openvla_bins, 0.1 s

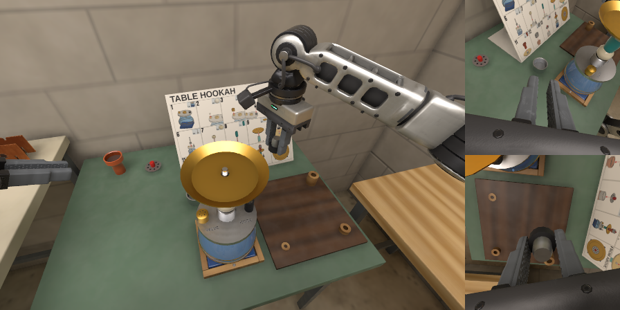R 102 -25 488, 0 73 69, -55 -57 61, 31. L -290 27 350, 58 2 82, 71 49 -51, 13. Base. Head 0 43. Camera 559, 0 -73 -68

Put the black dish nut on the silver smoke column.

119 122 113 128 123 123 1 128 128 128 128 128 128 30 128 128 128 128 128
